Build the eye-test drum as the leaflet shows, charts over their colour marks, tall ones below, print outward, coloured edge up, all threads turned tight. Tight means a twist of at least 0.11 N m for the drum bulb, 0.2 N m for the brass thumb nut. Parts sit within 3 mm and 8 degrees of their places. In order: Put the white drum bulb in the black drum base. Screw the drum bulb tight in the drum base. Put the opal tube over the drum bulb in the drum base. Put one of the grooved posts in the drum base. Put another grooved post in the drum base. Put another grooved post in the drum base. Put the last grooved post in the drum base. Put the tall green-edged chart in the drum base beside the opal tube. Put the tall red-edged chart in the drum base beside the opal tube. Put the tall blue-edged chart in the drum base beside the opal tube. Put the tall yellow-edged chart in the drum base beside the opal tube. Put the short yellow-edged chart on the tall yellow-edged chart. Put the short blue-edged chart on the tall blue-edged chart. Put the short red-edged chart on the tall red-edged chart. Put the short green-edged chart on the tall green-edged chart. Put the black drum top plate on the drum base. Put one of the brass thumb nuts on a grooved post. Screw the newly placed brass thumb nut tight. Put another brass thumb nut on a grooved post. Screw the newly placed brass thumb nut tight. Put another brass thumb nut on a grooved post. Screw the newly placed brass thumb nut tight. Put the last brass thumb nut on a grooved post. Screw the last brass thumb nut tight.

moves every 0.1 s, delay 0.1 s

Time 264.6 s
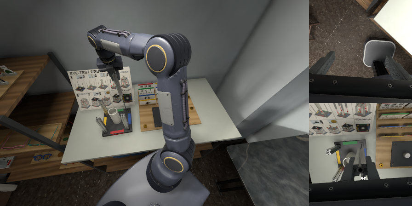C553 R447608376497599515598500519022e508540318 L363611259500600500574500568110e417537204 E458552

R502504499
R501503499
R501503498501500500500
R501504497502500501500
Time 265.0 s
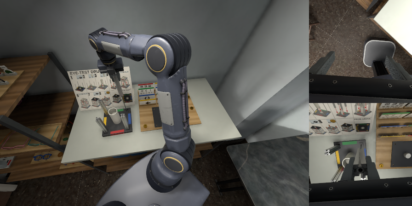C553 R447610376497599515598500519022e508540318 L363611259500600500574500568110e417537204 E458552

R502503496502500501500
R502503496502500501500
R501504497
R501505498501500500500
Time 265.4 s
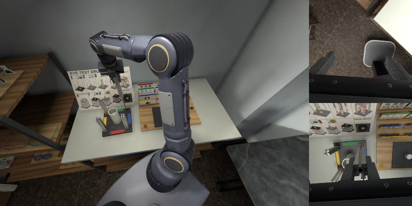C553 R447612375496598517598500519022e510539317 L363611259500600500574500568110e417537204 E458552

R501505498
R501505499
R501503499
hold
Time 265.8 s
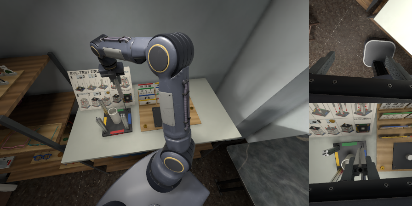C553 R447615375496598519598500519022e509539317 L363611259500600500574500568110e417537204 E458552

hold
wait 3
R501499498
hold
hold
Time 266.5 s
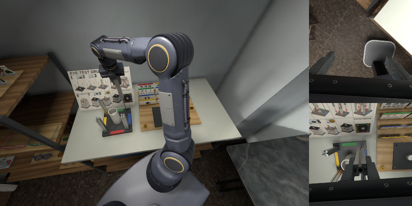C553 R447615374496598519598500519022e509539317 L363611259500600500574500568110e417537204 E458552

R501501499
R500508501497500500500
R500518504496500499500
R500529503
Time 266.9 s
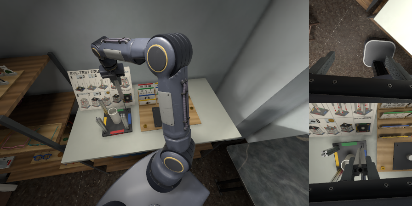C553 R447617375497598517598500519022e509539317 L363611259500600500574500568110e417537204 E458552

R500537501498500500500
R501542499
R501544500
R501546499
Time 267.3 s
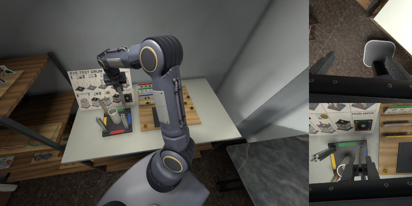C553 R447633376497599514598500519022e504542321 L363611259500600500574500568110e417537204 E458552

R501543499
R501537499
R501531499
R501521499
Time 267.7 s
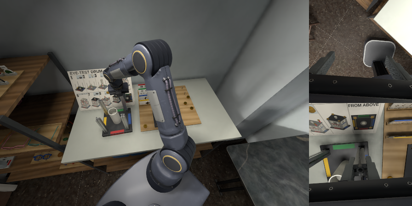C553 R447651376497599515598500519022e498547326 L363611259500600500574500568110e417537204 E458552

R501513499
R501506499
hold
hold
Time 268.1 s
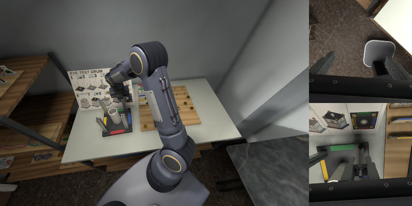C553 R447656376497599515598500519022e496549328 L363611259500600500574500568110e417537204 E458552

hold
R501499500
hold
hold
hold
R501500499500500500516
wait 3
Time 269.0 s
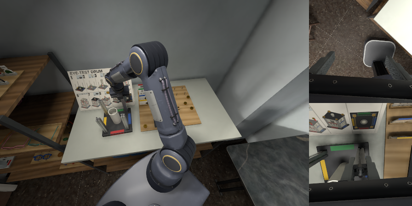C553 R447656376497599515598500519025e496549327 L363611259500600500574500568110e417537204 E458552

R501499500
hold
R501494500
R501482499
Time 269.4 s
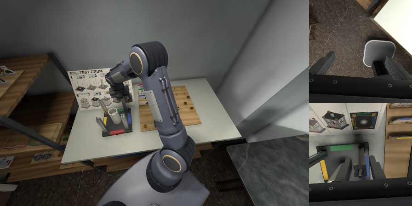C553 R447656376497599515598500519038e496549328 L363611259500600500574500568110e417537204 E458552

R500469499
R501460499
R503459501500499500500
R506468505500497500500
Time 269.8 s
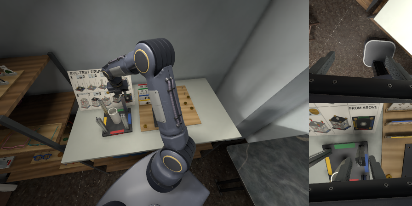C553 R447643376497599515598500519038e500545324 L363611259500600500574500568110e417537204 E458552

R513481512499492500488
R521495521498482499500
R527505529498472499500
R531515533497464498500
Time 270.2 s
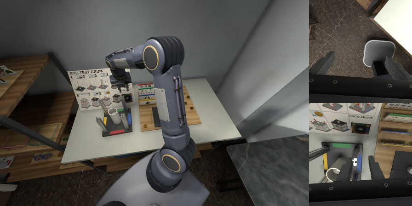C553 R453636382495599512593500536027e506544325 L363611259500600500574500568110e417537204 E458552

R534521534497458497500
R534525533497455497500
R534526534497454497500
R534527534498454496500
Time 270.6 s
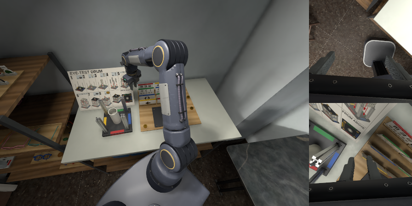C553 R466645396494600504557500582026e512551336 L363611259500600500574500568110e417537204 E458552

R535527534499455496500
R535527534500457496500
R532524532501466496500
R525519526501479498500
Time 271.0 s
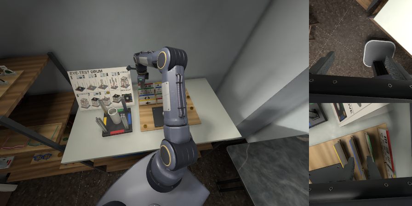C553 R480657410498600500499500600026e516563348 L363611259500600500574500568110e417537204 E458552

R517513517501490499500
R509506508
hold
R500499499500500500500
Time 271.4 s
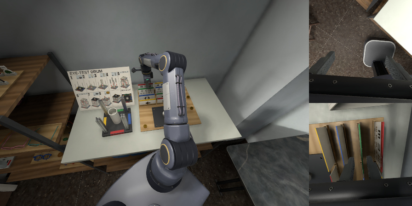C553 R486662417500600500486500599026e518570353 L363611259500600500574500568110e417537204 E458552

hold
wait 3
R500498499
hold
hold
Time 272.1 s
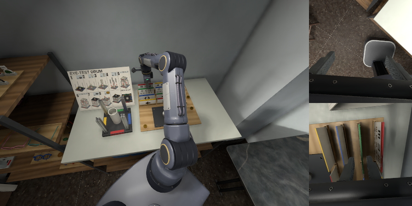C553 R485662417500600500486500599026e518570353 L363611259500600500574500568110e417537204 E458552

hold
R500508499
R500517499
R501521499
R501517499500500500474
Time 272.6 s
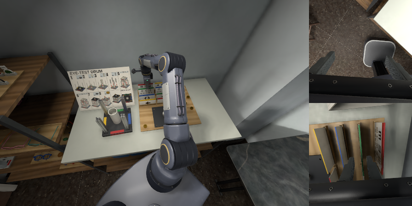C553 R485665417500600500486500599026e517572354 L363611259500600500574500568110e417537204 E458552

R501511499
R500505499
hold
hold
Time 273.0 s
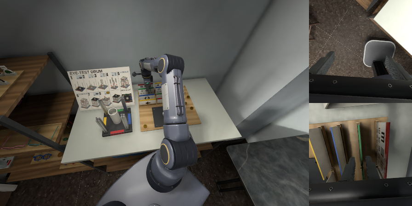C553 R485670417500600500486500599015e517574355 L363611259500600500574500568110e417537204 E458552

hold
hold
hold
R501484499
R501468499
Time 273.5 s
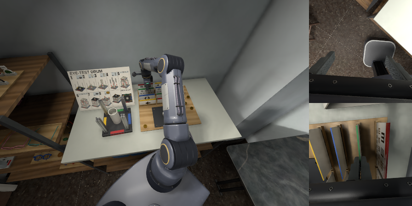C553 R485670417500600500486500599002e517574355 L363611259500600500574500568110e417537204 E458552

R500451499
R500442499
R500435499
R499434498500504500500
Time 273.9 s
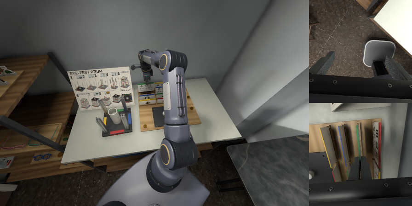C553 R485653417500600500486500599002e518567351 L363611259500600500574500568110e417537204 E458552

R492439492500522500500
R484446486500542500500
R479454482500550500500
R478462481500549500500
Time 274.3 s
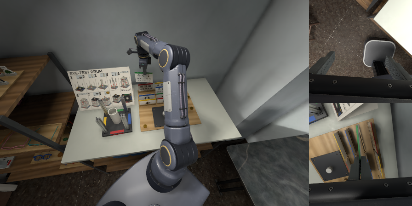C553 R482628414500600500515500599002e516559344 L363611259500600500574500568110e417537204 E458552

R476469479499547500500
R473473478499547501500
R471477475500547500500
R469480474500548500500
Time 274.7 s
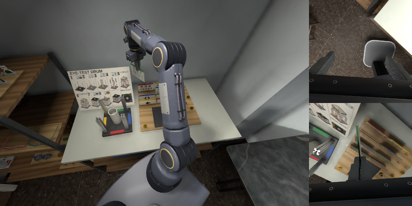C553 R472614407500600500574500567002e511553338 L363611259500600500574500568110e417537204 E458552

R468484473500547500500
R467486473500548501500
R467489473500547501500
R468490473500547501500
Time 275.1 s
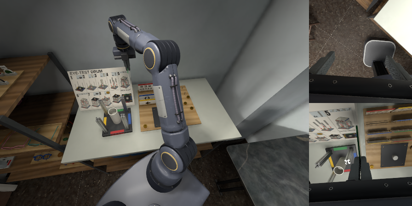C553 R459607396500600500600500506002e504549332 L363611259500600500574500568110e417537204 E458552

R466492471500548500500
R466494472500547500500
R465498472500547501500
R467502472500546501500
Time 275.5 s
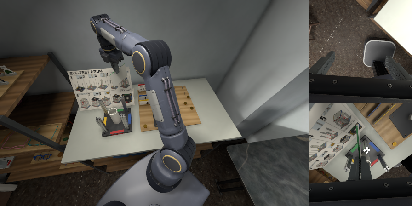C553 R444604385500600500582500443002e497547326 L363611259500600500574500568110e417537204 E458552

R469509473500542501500
R471517475500536500500
R478529481500527500500
R486537488500518500500
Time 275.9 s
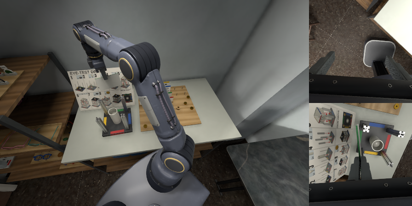C553 R431608374500600501536501407002e489547320 L363611259500600500574500568110e417537204 E458552

R494538494500510501500
R499532498
R501518500
hold
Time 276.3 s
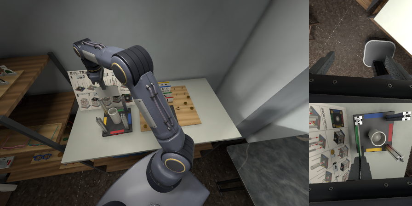C553 R427623371500600501519501402002e485549319 L363611259500600500574500568110e417537204 E458552

R501500499
hold
hold
hold
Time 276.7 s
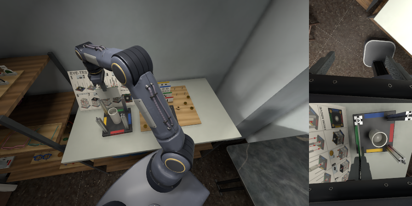C553 R427625371500600501519501402002e485549319 L363611259500600500574500568110e417537204 E458552

hold
R502499500
hold
R502499500
R502499500
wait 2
R501500500
R502502499
R502504499
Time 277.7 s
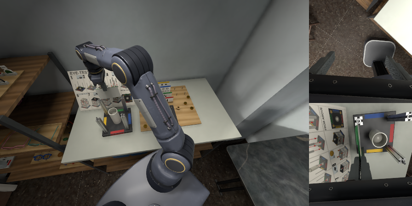C553 R427625371500600501519501402002e485549320 L363611259500600500574500568110e417537204 E458552

R502505499
R501505500
R501505500
R501504500
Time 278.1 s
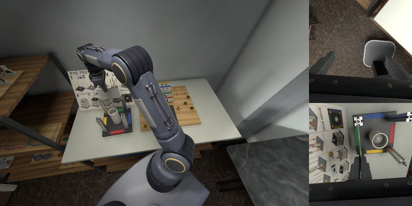C553 R428627371500600501519501402002e485549320 L363611259500600500574500568110e417537204 E458552

R502504499
R502503499
hold
hold
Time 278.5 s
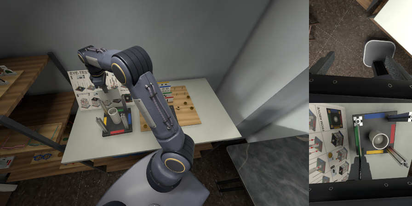C553 R428629371500600501519501402002e485550320 L363611259500600500574500568110e417537204 E458552

R501508500
R501517500
R501529500
R501535500e493510509
